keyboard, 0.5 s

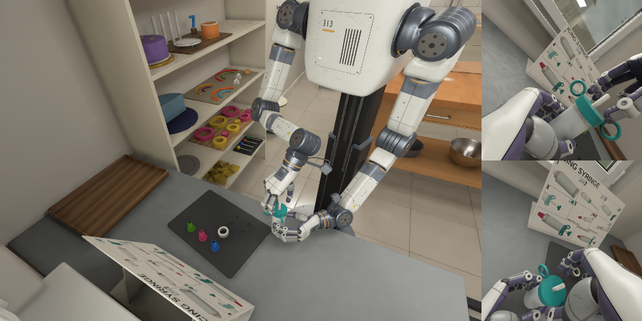R 87 625 518, 0 100 -1, -82 -1 -57, 61, tips 15 9 125, 24 85 125, 7 85 125, -10 41 66, -21 39 59. L 87 707 516, -93 0 37, 37 3 93, 36, tips 15 -20 124, 21 -71 125, 4 -71 125, -12 -72 121, -28 -69 109. Camera 787, -4 64 77, 100 6 0

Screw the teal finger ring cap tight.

R> r6 i1 q48 little -1 0 1 L> x15
